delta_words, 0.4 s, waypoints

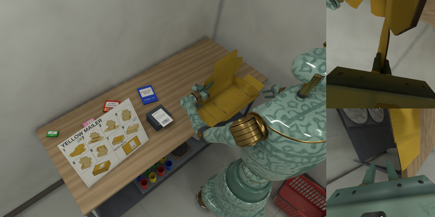R 746 1287 1085, -49 73 48, -42 -68 61, 30. L 320 1108 1026, 74 -18 65, -64 12 76, 2. Base. Camera 2057, 1 80 60, 100 -1 0

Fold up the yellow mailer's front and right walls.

R left 17 up 2 away 29 tipnear 2 cw 2 open 20 L down 1 tipaway 0 close 2
